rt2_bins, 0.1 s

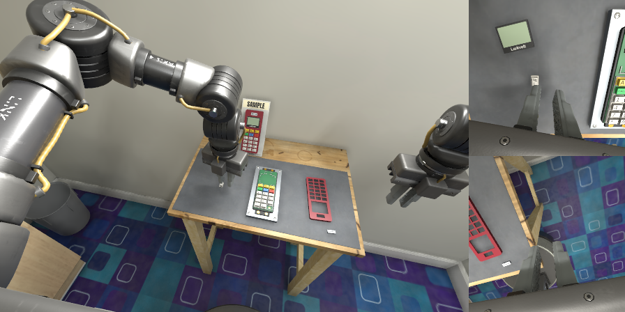R 447 -318 111, 0 0 -100, -13 -99 0, 18. L 485 97 41, 0 0 -100, -27 -96 0, 18. Base. Camera 129 13 541, 67 11 -73, 17 -99 0

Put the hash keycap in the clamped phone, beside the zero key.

0 128 128 128 128 128 128 213 129 131 125 130 128 137 213 128 128 128
